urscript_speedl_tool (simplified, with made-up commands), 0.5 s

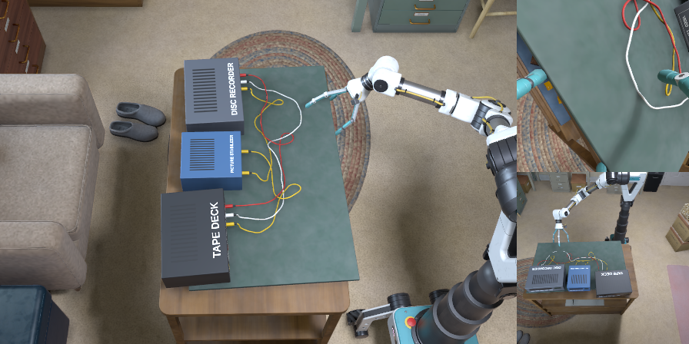R 285 1752 1275, -61 79 -4, -48 -33 81, 164, tips 0 -86 199, 74 43 200, -82 45 197. Base. Camera 1785, 2 86 50, 100 -2 0

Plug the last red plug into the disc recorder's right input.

speedl(in_tool([0.017, -0.007, 0.009, 0.00, 0.01, 0.01]), a=5)
rq_move(35)
set_thumb([0.000, 0.000, 0.000])
set_index([0.000, 0.000, 0.000])
set_middle([0.000, 0.000, 0.000])
set_base([0.000, 0.000, 0.000])
